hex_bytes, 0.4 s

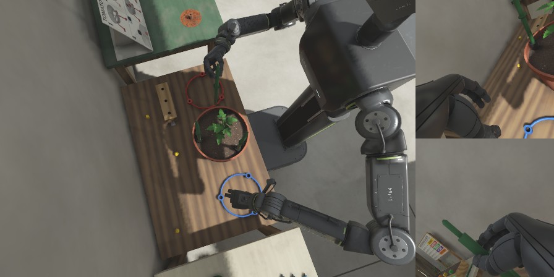R 29 761 425, 25 0 -97, -97 0 -25, 9, tips 13 28 104, 20 49 105, 6 49 105, -9 35 47, -18 35 43. L 110 928 1, 0 100 1, 98 0 -19, 36, tips 12 -15 105, 20 -64 105, 5 -63 105, -8 -34 56, -18 -33 50. Base. Camera 1267, -1 97 24, 100 1 0

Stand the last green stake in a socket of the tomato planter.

72C6D49548CA81C801FFF8008008008008008008008008008008008008008008008008008008008008008E2800800800800800800800800800800800800800800800800800800
